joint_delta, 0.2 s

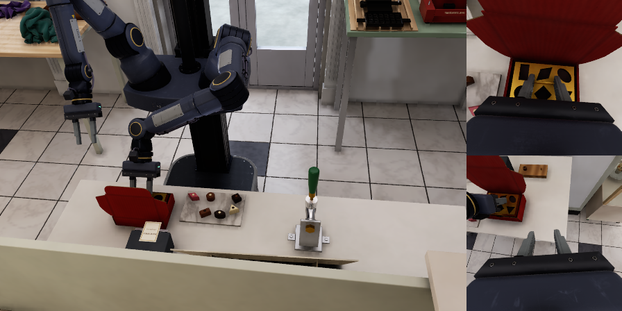R joints 5 19 -11 136 162 15 -14, 437 -243 942, 63 14 -77, 21 -98 -1, 40. L joints 6 82 46 92 51 -67 101, 579 -30 833, 64 1 -76, 2 -100 0, 39. Torso joints 549. Base. Camera 1373 472 1835, -70 -17 -69, -16 98 -7

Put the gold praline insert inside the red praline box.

L503527483485472512514496 B500500500
